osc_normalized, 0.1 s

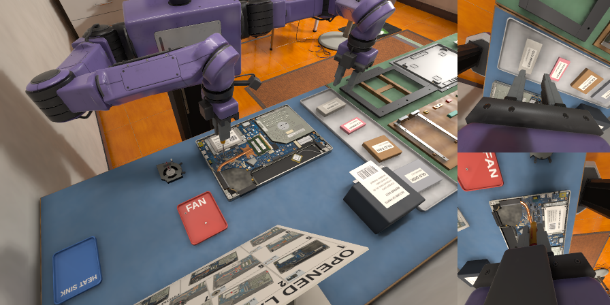R 424 3 932, 0 0 -100, -98 -22 0, 16. L 350 429 922, 0 0 -100, 93 37 0, 34. Base. Camera 846 -97 1390, -60 16 -78, 31 95 -4

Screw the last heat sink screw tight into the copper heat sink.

[-0.002, 0.000, 0.015, 0.000, 0.000, 0.000, 0.99, 0.000, 0.000, 0.000, 0.000, 0.000, 0.000, 0.27, 0.000, 0.000, 0.000]
